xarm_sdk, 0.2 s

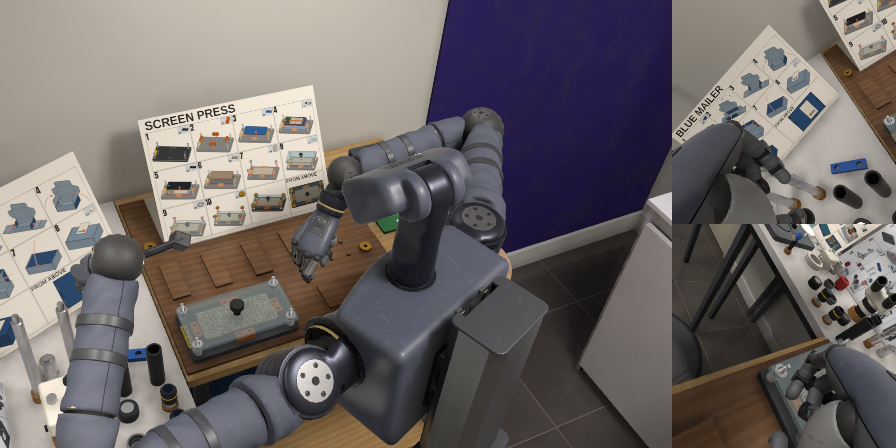R 348 -126 105, 3 2 -100, -22 98 1, 19, tips 17 23 107, 17 70 108, 7 44 74, -10 40 66, -21 39 59. L 400 310 321, -1 0 -100, -97 25 0, 14, tips 15 -27 124, 15 -67 125, 6 -43 74, -10 -40 66, -21 -39 60. Base. Camera -383 739 1311, 46 -57 -68, -73 -67 7
right.set_servo_cartesian([348.2, -125.6, 104.8, 179.3, 2.0, -167.2])
right.set_gripper_position(165)
right.move_thumb(17.0, 23.4, 106.7)
right.move_index(17.0, 70.3, 108.2)
right.move_middle(6.6, 43.8, 74.4)
right.move_ring(-9.6, 40.5, 65.8)
right.move_little(-21.1, 39.3, 59.4)
left.set_servo_cartesian([400.3, 310.2, 320.9, 179.7, -0.2, -104.7])
left.set_gripper_position(121)
left.move_thumb(15.0, -26.6, 124.1)
left.move_index(15.0, -67.3, 125.4)
left.move_middle(5.9, -43.3, 73.7)
left.move_ring(-10.1, -40.4, 66.0)
left.move_little(-21.3, -38.8, 59.8)
base.move(0.0, 0.0, 0.0)

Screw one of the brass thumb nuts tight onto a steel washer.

right.set_servo_cartesian([348.2, -125.4, 104.6, 179.4, 1.9, -167.3])
right.set_gripper_position(182)
right.move_thumb(17.0, 21.4, 110.7)
right.move_index(17.0, 73.3, 113.3)
right.move_middle(5.6, 43.8, 78.4)
right.move_ring(-9.6, 40.2, 65.3)
right.move_little(-21.1, 39.5, 60.0)
left.set_servo_cartesian([400.3, 310.3, 320.9, 179.7, -0.2, -104.7])
left.move_thumb(15.2, -26.5, 124.2)
left.move_index(14.8, -67.0, 125.4)
left.move_middle(5.8, -43.2, 73.2)
left.move_little(-20.5, -38.9, 59.3)
